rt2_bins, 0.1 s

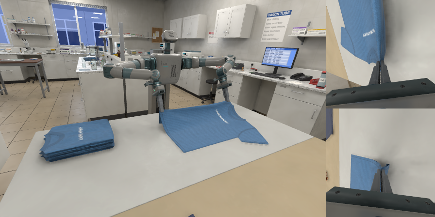R 633 -309 113, 49 0 -87, -87 0 -49, 4. L 632 314 113, 49 0 -87, -87 -1 -49, 4. Base. Camera 1559 -745 555, -83 40 -38, 42 91 4

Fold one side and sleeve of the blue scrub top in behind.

0 121 128 123 128 128 128 248 122 128 123 128 128 128 248 128 128 128
